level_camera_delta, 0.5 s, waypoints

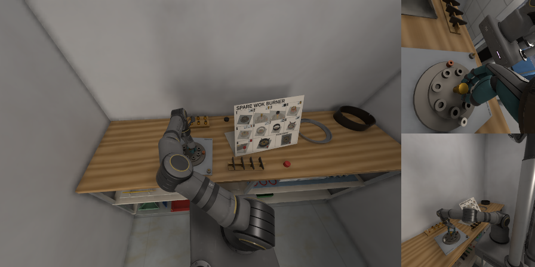R -55 629 421, -11 98 17, 52 20 -83, 14, tips 5 25 103, 22 55 106, 5 50 104. Base. Camera 694, 0 76 65, 100 0 0

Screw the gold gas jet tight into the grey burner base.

R503500503501500500517t508491501i498506500m500512501 B500500500
